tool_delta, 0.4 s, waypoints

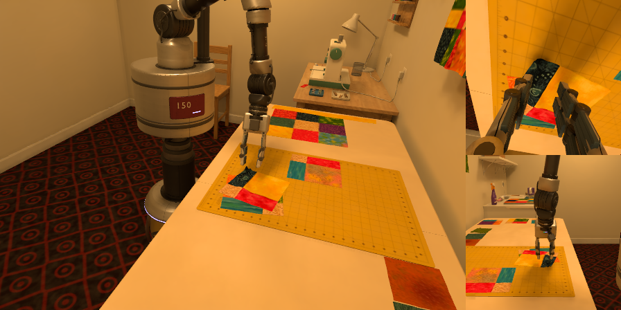R 89 501 877, -7 94 -32, 97 -1 -24, 42. Camera 1305, 2 48 87, 100 -5 0

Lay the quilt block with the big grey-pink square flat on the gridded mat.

R502539470500519524500
